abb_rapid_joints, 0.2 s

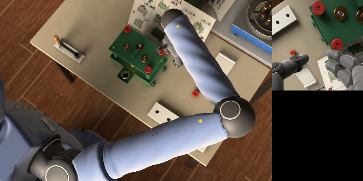R joints 115 39 -121 110 -70 13 102, 727 -230 1022, 0 1 -100, 55 83 1, 39, tips 0 -32 176, 15 30 178, -15 30 178. Torso joints 733. Base. Camera 196 -504 2509, 19 20 -96, 59 -81 -5
MoveAbsJ [115.2,39.3,-120.9,110.5,-69.7,13.2,101.8], vmax, fine, tool0;
g_MoveTo 39.5;
Set_thumb [0.0,-31.9,176.3];
Set_index [15.2,30.5,177.8];
Set_middle [-15.2,29.7,177.8];
Set_torso [733.2];
Set_base [0.0,0.0,0.0];

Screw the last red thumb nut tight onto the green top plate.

MoveAbsJ [114.5,41.7,-122.4,110.6,-69.2,11.6,80.3], vmax, fine, tool0;
g_MoveTo 39.6;
Set_thumb [0.0,-32.5,176.2];
Set_index [15.2,30.6,177.7];
Set_middle [-15.2,30.0,177.9];
Set_base [0.1,0.0,0.0];
